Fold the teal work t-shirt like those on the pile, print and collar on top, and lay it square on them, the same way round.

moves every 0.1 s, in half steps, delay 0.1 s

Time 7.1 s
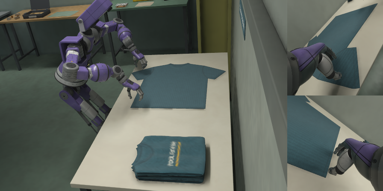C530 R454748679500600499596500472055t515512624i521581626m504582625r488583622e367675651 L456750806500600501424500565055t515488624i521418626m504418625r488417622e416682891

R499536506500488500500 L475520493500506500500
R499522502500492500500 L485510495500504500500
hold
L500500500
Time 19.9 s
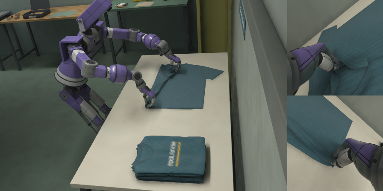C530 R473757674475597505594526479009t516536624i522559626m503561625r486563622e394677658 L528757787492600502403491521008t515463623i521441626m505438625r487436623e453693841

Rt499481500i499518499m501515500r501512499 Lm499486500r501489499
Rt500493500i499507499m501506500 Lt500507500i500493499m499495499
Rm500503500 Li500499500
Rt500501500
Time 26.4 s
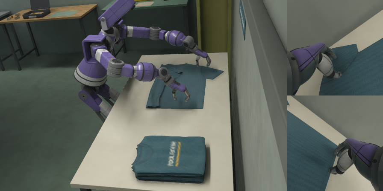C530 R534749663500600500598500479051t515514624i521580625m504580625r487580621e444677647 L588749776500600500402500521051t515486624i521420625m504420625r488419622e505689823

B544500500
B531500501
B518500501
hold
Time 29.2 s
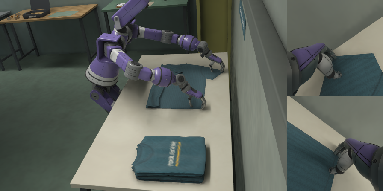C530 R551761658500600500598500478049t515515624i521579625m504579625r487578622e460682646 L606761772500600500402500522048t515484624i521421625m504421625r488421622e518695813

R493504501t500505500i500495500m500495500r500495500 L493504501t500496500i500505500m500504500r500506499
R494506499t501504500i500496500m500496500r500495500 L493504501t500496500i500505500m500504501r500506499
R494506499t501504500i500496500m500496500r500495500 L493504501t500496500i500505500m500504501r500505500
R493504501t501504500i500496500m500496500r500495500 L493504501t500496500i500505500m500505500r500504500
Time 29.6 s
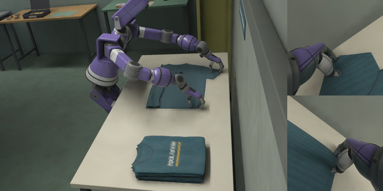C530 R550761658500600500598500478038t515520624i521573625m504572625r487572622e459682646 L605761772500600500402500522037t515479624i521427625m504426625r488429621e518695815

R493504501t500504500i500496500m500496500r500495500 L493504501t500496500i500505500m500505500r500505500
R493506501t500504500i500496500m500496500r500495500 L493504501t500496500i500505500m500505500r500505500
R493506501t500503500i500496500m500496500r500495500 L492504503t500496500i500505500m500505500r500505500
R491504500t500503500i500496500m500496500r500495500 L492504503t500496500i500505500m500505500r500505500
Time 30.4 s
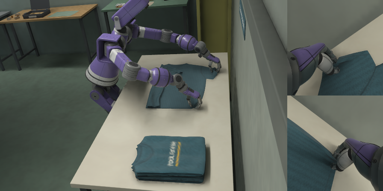C530 R547761659500600500598500478018t515530624i521563625m504562625r487559622e457682644 L602761773500600500402500522015t515469624i521440626m504439625r488441622e517695819

R493504501t501502501i500495500m500496501r500495500 L493504501t500496500i500506500m500505500r500505500
R494506499t500503500i500495500m500495500r500495500 L495504502t500495500i500506500m500505500r500505500
R496506500t500504500i500495500m500495500r500495500 L497504501500500500500t500495500i500506500m500505500r500505500
Rt500504500i500495500m500495500r500494500 Lt500495500i500507499m500505500r500505500
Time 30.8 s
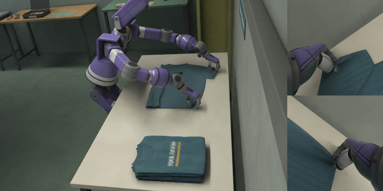C530 R546761659500600500598500478008t515534624i521557626m504556625r487552622e456682644 L601761773500600500402500522004t515465625i521447626m504445626r488447622e517695821

Rt500504500i500494500m500495500 Lt500494500i500506498m500506500r500505500
Rt500505500i500494499m500495500 Lt500493499m500506499
Rt500506500i500493498m500494500 Lt501490497i500506498m500503498
Rt500503499i500496499m500498499 L500506500t503475490i498515494m501507496
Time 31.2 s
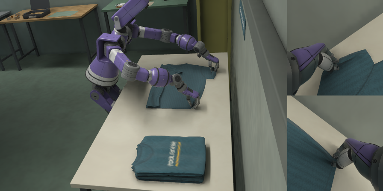C530 R546761659500600500598500478002t515535625i521552626m504552626r487547622e456682644 L601761773500600500402500522000t515464626i521449626m504449626r488453622e517695821

Rt502518494i499488496m501494497 Lt505463482i497522489m501511494
Rt504532486i498480491m501490494 Lt506460478i498525487m501512493
Rt505541479i497475488m501487493
Rt505540479
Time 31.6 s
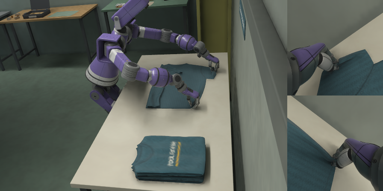C530 R546761659500600500598500478000t515536625i521550626m504551626r487547622e456682644 L601761773500600500402500522000t514462625i521450625m503450625r488453622e517695821

hold
Lt506461479m503512494
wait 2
Lt507460479
L500502500
R498504499500500500500 L497492501
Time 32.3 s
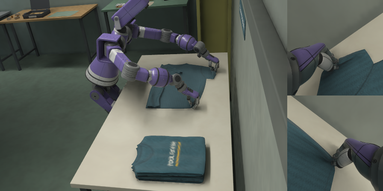C530 R546761659500600500598500478000t515537625i521550626m504549625r487547622e456682644 L601761773500600500402500522000t514461625i522450626m502451625r488453622e517695821

R498500499 L493480501
R496496498499500497500 L488468503
R496492498 L485462504e501476531
R496490500500500496500 L482458505
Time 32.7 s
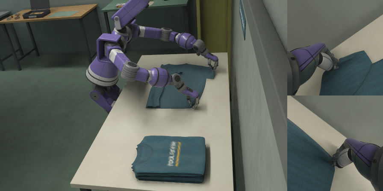C530 R545760659501600500598499478000t515537625i521550626m504549625r487547622e455681643 L599755774500600500402500521000t514460625i522450626m502450626r488453622e517692826

R496488500498500495500 L478456505
R494488499498500495500 L473454505
R493486501500500496500 L470454508
R493486501500500496500 L468456507
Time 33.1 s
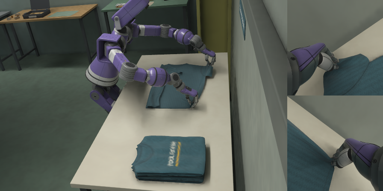C530 R544757659505600499597495478000t515537625i521550626m504549625r487547622e452681642 L593746775501600500402501521000t514460625i522450626m502450626r488453622e516688834

R493486501500500496500 L463452509
R491488500498500495500 L458454509
R488488501498500495500 L455456512
R487488500498500495500 L450458512e483478541
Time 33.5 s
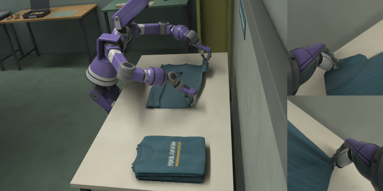C530 R543754659509600498597491478000t515537625i521550626m504549625r487547622e449680641 L585736777501600500402501521000t514460625i522450626m502450626r488453622e513684842

R485488500500500496500 L448460513e484476539
R484490501500500496500 L443464513e482478538
R484492501500500496500 L439470513
R484492501498500495500 L439474513
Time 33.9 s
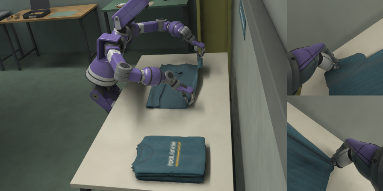C530 R540752659512599498597487478000t515537625i521550626m504549625r487547622e444680640 L573728780501600500402501521000t514460625i522450626m502450626r488453622e509680850

R483494503498500495500 L436482514
R484494501498500495500 L435488516
R483496503500500496500 L433496515
R481498502500500496500 L436504514
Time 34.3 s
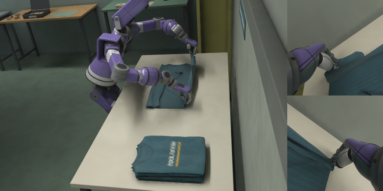C530 R536751660516599496596484478000t515537625i521550626m504549625r487547622e440680639 L560726783501600500402501521000t514460625i522450626m502450626r488453622e504679858

R481500502498500495500 L439512513
R484502501498500495500 L441518512e477496527
R484504501500500496500 L445524514e476502524
R486506502500498496500 L450528512e477508520
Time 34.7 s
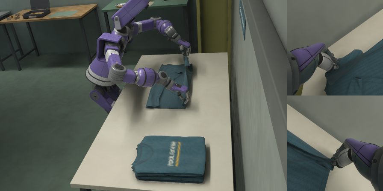C530 R533751660520598496596480479000t515537625i521550626m504549625r487547622e436680638 L547729786501600500402501521000t514460625i522450626m502450626r488453622e499680864

R487506500500500496500 L453532511e479512517
R487506500500500496500 L458534509e483510514
R488506503500500496500 L465534508e486508511
R489508504e487514500 L468536507
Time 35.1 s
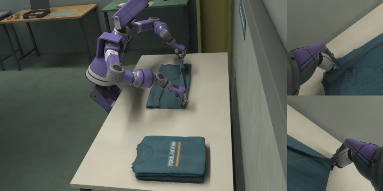C530 R530752661523597495595477479000t515537625i521550626m504549625r487547622e434681637 L539736788500600500402500521000t514460625i522450626m502450626r488453622e495682867

R493508501499500497500e481528502 L473532505
R493508501499500497500e476538504 L478530505
R494508499499500497500e476538504 L482528505
R496502498499500497500e485522504 L490516502
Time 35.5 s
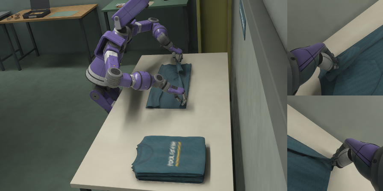C530 R529754661525597495594475479000t515537625i521550626m504549625r487547622e429687638 L533743789500600500402500521000t514460625i522450626m502450626r488453622e493684868

hold
hold
hold
hold
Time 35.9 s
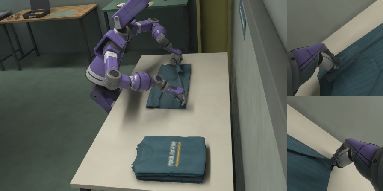C530 R529754661525597495594474479000t515537625i521550626m504549625r487547622e429688638 L533743789500600500402500521000t514460625i522450626m502450626r488453622e493684868

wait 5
R500502500 L495506502
R500504500499500502500 L490514502
R499508502 L486522502
R499508502501500503500 L485524504
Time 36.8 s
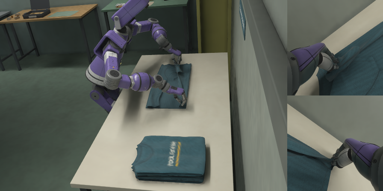C530 R529754661525597494595475479000t515537625i521550626m504549625r487547622e429689639 L532746790500600500402500521000t514460625i522450626m502450626r488453622e492685869

R499508502501500503500 L485526504
R500508500500500504500 L483528503
R500510500500500504500 L486530502
R502508501501500503500 L488528501
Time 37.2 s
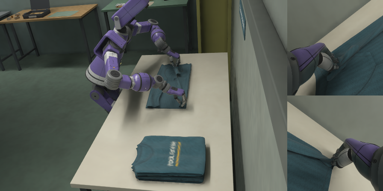C530 R529756661522597495595478479000t515537625i521550626m504549625r487547622e430689639 L528751790500600500402500521000t514460625i522450626m502450626r488453622e491688869

R502508501501500503500 L490526502
R500506500 L492520503
L497512503
hold
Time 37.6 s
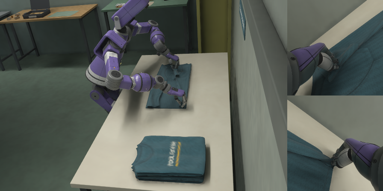C530 R529757661521598495595479479000t515537625i521550626m504549625r487547622e430690639 L527755791500600500402500521000t514460625i522450626m502450626r488453622e490689869

L500500500
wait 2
Rt505538480i497476488 Li496524488
Rt503526488i498488494m501498497r499506501 Lt504474487i498513493m503505496r499493501
Rt500501498i500507500m500512500r499516501 Lt502500497i499493500m502489500r499482501
Rt500483500i500520500m500522500r500524500 Lt501519500i498477501m500477501r499475500
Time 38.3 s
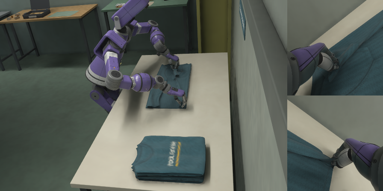C530 R529757661521598495595479479000t515539624i520554626m504553625r486554623e430690639 L527755791500600500402500521000t514459624i525449625m503447625r487445622e490689869

Rt500479500i501520500r500517500 Lt501524501i496476500m501481500r501481499
Rt500482500i500517499m500515500r501509499 Lt500520501i498482499m501486499r501489499
Rt500493500i500507499m500506500r501505499 Lt500507500i499494499
Rt500499500 Lm500498500
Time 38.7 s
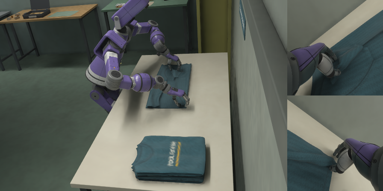C530 R529757661521598495595479479042t515518624i521575625m504575625r487572622e430690639 L527755791500600500402500521041t515482624i521425625m504426625r488425622e490689869

Rr500503500
Ri500499500
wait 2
R499500502
R492500503501500503500 L495500502500500504500
R485500504501500507500 L488500503501500507500
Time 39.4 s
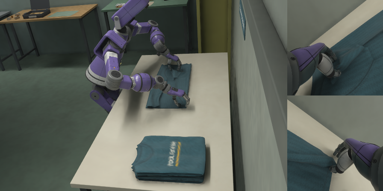C530 R528757661521598495595479479041t515519624i521574625m504575625r487575622e430690639 L527755791500600500402500521041t515481624i521425625m504426625r488425622e490689869

R480500504503500508500 L483500503503500508500
R482500505503500508500 L483500503503500508500
R482500505501500507500 L483500503502500510500
R482498505501500507500 L485500504502500510500
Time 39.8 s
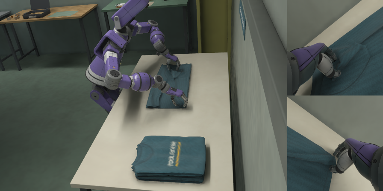C530 R524758662515599497596485479041t515519624i521574625m504575625r487575622e429688638 L523755792494600502402494521040t515481624i521425625m504426625r488425622e490689870

R480498504501500507500 L485500504502500510500
R480498504501500507500 L485500504500500509500
R482500505501500507500 L484500506500500509500
R481500507503500508500 L484500506503500508500
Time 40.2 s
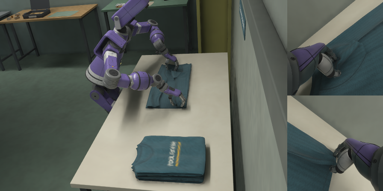C530 R520757663510599498597489478041t515519624i521574625m504575625r487575622e427686638 L520755792487599502403487521040t515481624i521425625m504426625r488425622e489688870

R481500507503500508500 L485500504503500508500
R480500504501500507500 L486498502502500510500
R480500504501500507500 L485498504502500510500
R482500505501500507500 L485500504503500508500
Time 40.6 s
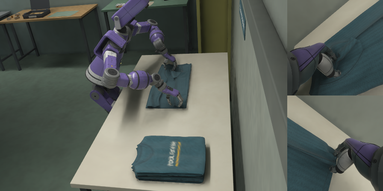C530 R516757665505600499597495478041t515519624i521574625m504575625r487575622e426685638 L516755793481598504404480521040t515481624i521425625m504426625r488425622e489687870

R482500505501500507500 L484500506503500508500
R482500505503500508500 L485500504502500510500
R480500504503500508500 L485500504500500509500
R482500505501500507500 L485500504500500509500
